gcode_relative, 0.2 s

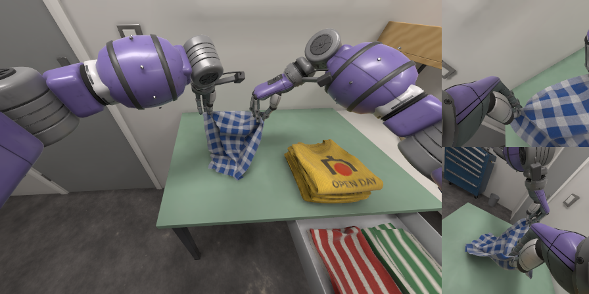R 597 -130 974, 1 4 -100, 17 98 4, 0, tips 16 40 124, 22 52 126, 3 50 126, -13 47 121. L 639 42 974, 8 1 -100, -98 -17 -8, 0, tips 17 -46 122, 23 -54 126, 6 -49 124, -13 -47 122. Base. Head 0 45. Camera 186 0 1249, 71 0 -71, 0 -100 0

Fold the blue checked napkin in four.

T1 G91 G1 X-8.2 Y3.9 Z15.2 A0.3 B-0.1 C-0.8 S0.0
T2 G91 G1 X-14.4 Y5.5 Z14.8 A0.0 B-0.2 C-0.8 S0.0
